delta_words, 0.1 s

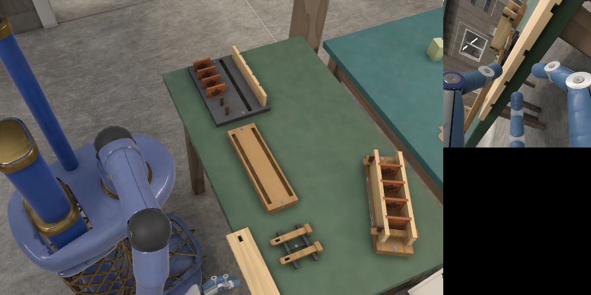R 21 1153 371, 93 1 37, -1 100 0, 42, tips 0 -29 146, 26 15 147, -25 14 147. Base. Camera 1153, -1 81 59, 100 1 0

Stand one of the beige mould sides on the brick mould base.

R right 9 away 4 open 1t500499500i500500500m500500500 B500500500
